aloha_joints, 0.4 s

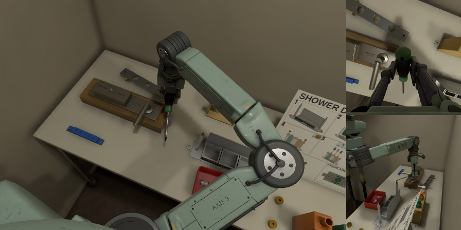R joints 35 111 -78 106 -72 91 46, 670 186 150, 10 5 -99, 47 -88 1, 32. Torso joints 618. Base. Camera 253 -38 797, 47 23 -85, 54 -84 7
[0.605, 1.934, -1.366, 1.855, -1.248, 1.582, 0.806, 0.27, 0.618, 0.000, 0.000, 0.000]

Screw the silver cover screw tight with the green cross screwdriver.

[0.640, 1.865, -1.101, 2.063, -1.468, 1.382, 0.747, 0.01, 0.617, 0.000, 0.000, 0.000]
